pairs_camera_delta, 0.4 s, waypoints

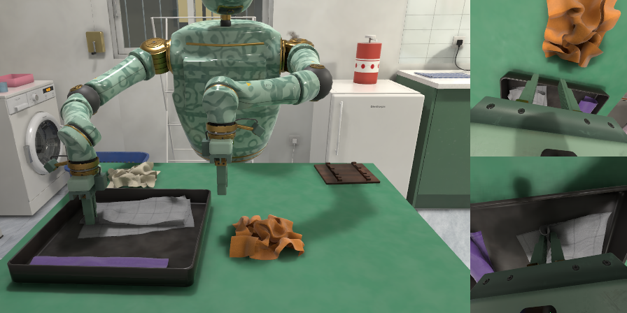R -355 151 894, 1 95 30, -8 -30 95, 9. L -30 70 858, 1 96 29, -3 29 -96, 40. Base. Camera 479, -1 -93 -36

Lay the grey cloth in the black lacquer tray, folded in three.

R: position x=-1 y=+0 z=+2 rotation rx=+0.0 ry=+0.0 rz=-0.1 grip=-3 | L: position x=+0 y=+0 z=+0 rotation rx=+0.1 ry=+0.0 rz=-0.1 | base forward=+0 left=+0 turn_left=+0.0
